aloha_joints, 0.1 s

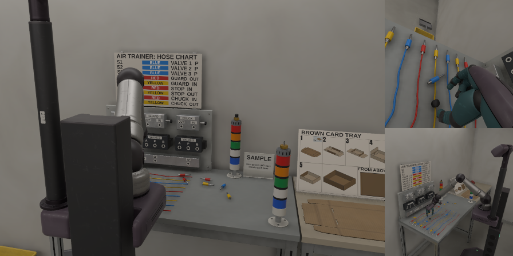R joints -18 56 -2 80 61 33 -99, 603 263 62, -1 0 -100, 41 91 0, 28, tips 15 17 124, 16 77 125, 6 44 74, -10 40 66, -22 39 60. Torso joints 761. Base. Camera -801 -381 641, 95 20 -24, 21 -98 1
[-0.308, 0.973, -0.028, 1.405, 1.066, 0.573, -1.721, 0.29, 0.015, 0.017, 0.124, 0.016, 0.077, 0.125, 0.006, 0.044, 0.074, -0.010, 0.040, 0.066, -0.022, 0.039, 0.060, 0.761, 0.000, 0.000, 0.000]

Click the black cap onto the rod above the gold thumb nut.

[-0.305, 0.983, -0.024, 1.400, 1.069, 0.569, -1.727, 0.28, 0.015, 0.019, 0.124, 0.015, 0.074, 0.125, 0.006, 0.044, 0.075, -0.010, 0.040, 0.066, -0.021, 0.039, 0.060, 0.761, 0.000, 0.000, -0.001]
